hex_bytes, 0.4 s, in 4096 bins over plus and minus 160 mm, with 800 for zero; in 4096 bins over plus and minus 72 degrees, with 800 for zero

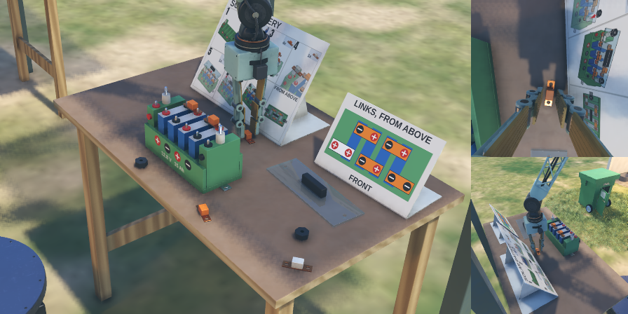R 63 949 1596, -1 100 -1, 89 1 45, 31. Base. Camera 1787, 2 55 84, 100 -3 0

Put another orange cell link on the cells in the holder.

8027FF8627F8801801FFF800800800
